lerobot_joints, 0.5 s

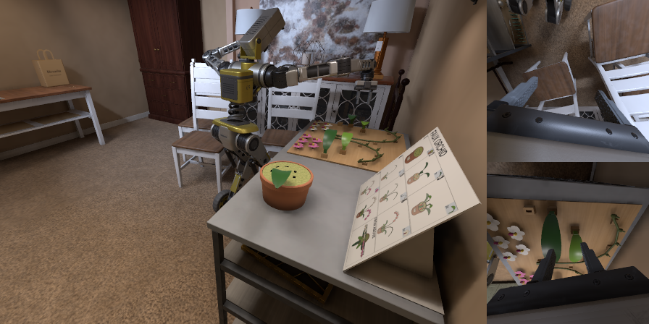R joints 108 51 -115 52 -84 101 -35, 486 -502 934, -22 -15 -96, 54 -84 1, 48. L joints 126 75 -89 130 -66 106 -121, 302 280 1046, 14 0 -99, 0 100 0, 110. Torso joints 331. Base. Camera -966 -983 1244, 62 64 -46, 72 -70 0
{"right_j1.pos": 107.7, "right_j2.pos": 50.8, "right_j3.pos": -115.1, "right_j4.pos": 51.5, "right_j5.pos": -83.7, "right_j6.pos": 100.8, "right_j7.pos": -35.2, "right_grip.pos": 44, "left_j1.pos": 126.3, "left_j2.pos": 74.8, "left_j3.pos": -89.4, "left_j4.pos": 129.8, "left_j5.pos": -65.6, "left_j6.pos": 106.2, "left_j7.pos": -121.5, "left_grip.pos": 100, "t1.pos": 331.2, "forward.pos": 0.0, "left.pos": 0.0, "turn_left.pos": 0.0}

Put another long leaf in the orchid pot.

{"right_j1.pos": 101.6, "right_j2.pos": 44.9, "right_j3.pos": -113.6, "right_j4.pos": 46.4, "right_j5.pos": -79.5, "right_j6.pos": 100.2, "right_j7.pos": -21.3, "right_grip.pos": 44, "left_j1.pos": 126.3, "left_j2.pos": 74.8, "left_j3.pos": -89.4, "left_j4.pos": 129.8, "left_j5.pos": -65.6, "left_j6.pos": 106.2, "left_j7.pos": -121.4, "left_grip.pos": 100, "t1.pos": 331.2, "forward.pos": 0.0, "left.pos": 0.0, "turn_left.pos": 0.0}
